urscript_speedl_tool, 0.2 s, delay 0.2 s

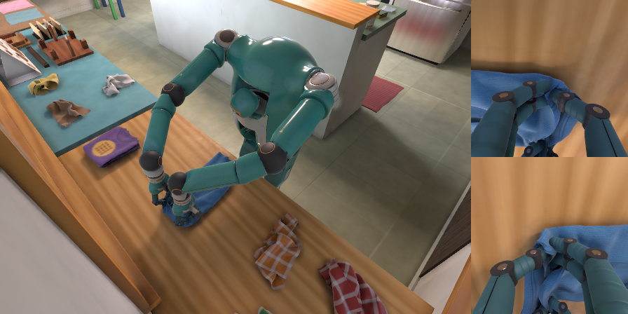R -279 944 615, 4 100 -3, 62 0 78, 0, tips 0 -6 142, 12 7 144, -12 7 144. L -185 944 532, -3 100 2, -64 0 -77, 0, tips 0 8 143, 12 -6 144, -12 -6 144. Base. Camera 1761, 0 74 67, 100 0 0

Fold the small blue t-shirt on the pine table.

speedl(in_tool([-0.001, 0.045, -0.077, 0.05, 0.02, -0.01]), a=5) # right
rq_move(254) # right
set_thumb([0.000, 0.000, 0.000]) # right
set_index([0.000, 0.000, 0.000]) # right
set_middle([0.000, 0.000, 0.000]) # right
speedl(in_tool([0.000, -0.041, -0.080, -0.04, -0.01, 0.00]), a=5) # left
rq_move(255) # left
set_thumb([0.000, 0.000, 0.000]) # left
set_index([0.000, 0.000, 0.000]) # left
set_middle([0.000, 0.000, 0.000]) # left
set_base([0.000, 0.000, 0.00])
